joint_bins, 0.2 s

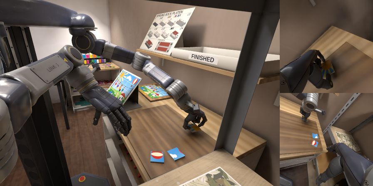R joints 32 77 -95 136 40 -103 98, 343 -81 174, 0 0 -100, 100 0 0, 96, tips 15 -12 123, 21 106 124, 4 106 125, -13 107 122, -28 104 102. L joints 24 69 -95 62 35 -70 86, 642 184 32, 0 0 -100, -84 -55 0, 28, tips 16 -17 107, 16 -77 108, 6 -44 66, -9 -41 59, -21 -40 54. Torso joints 624. Base. Camera 535 -444 458, -23 89 -39, 97 26 1

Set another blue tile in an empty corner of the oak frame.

128 128 128 128 128 128 128 255 128 128 128 128 128 128 128 128 128 128 128 128 128 128 128 144 130 122 144 132 148 98 35 128 128 128 128 128 128 128 128 127 128 127 127 128 127 127 128 128 128 128
